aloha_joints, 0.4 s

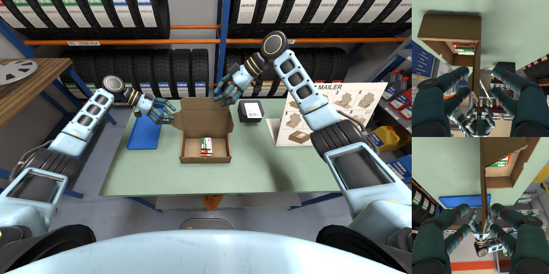R joints 65 24 -43 76 89 -92 -138, 554 -54 1145, -4 64 -77, -100 -1 4, 31, tips 19 -23 131, 19 24 131, -19 23 131, -19 -24 131. L joints 48 39 -39 74 103 -84 -160, 547 157 1052, -2 -79 -62, 100 1 -4, 33, tips 18 25 131, 19 -24 131, -19 -24 131, -19 26 131. Torso joints 801. Base. Head 0 55. Camera 127 1 1490, 57 0 -82, 0 -100 0
[0.841, 0.685, -0.673, 1.284, 1.806, -1.465, -2.798, 0.30, 0.018, 0.025, 0.131, 0.019, -0.024, 0.131, -0.019, -0.024, 0.131, -0.019, 0.026, 0.131, 1.128, 0.427, -0.743, 1.328, 1.557, -1.610, -2.401, 0.28, 0.019, -0.023, 0.131, 0.019, 0.024, 0.131, -0.019, 0.023, 0.131, -0.019, -0.024, 0.131, 0.801, 0.000, 0.000, 0.000, 0.002, 0.959]

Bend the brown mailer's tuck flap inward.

[0.827, 0.654, -0.688, 1.284, 1.782, -1.431, -2.795, 0.18, 0.018, 0.019, 0.131, 0.019, -0.017, 0.131, -0.019, -0.017, 0.131, -0.019, 0.019, 0.131, 1.102, 0.409, -0.759, 1.333, 1.533, -1.575, -2.400, 0.15, 0.019, -0.015, 0.131, 0.019, 0.016, 0.131, -0.019, 0.014, 0.131, -0.019, -0.016, 0.131, 0.801, 0.000, 0.000, 0.000, 0.002, 0.959]
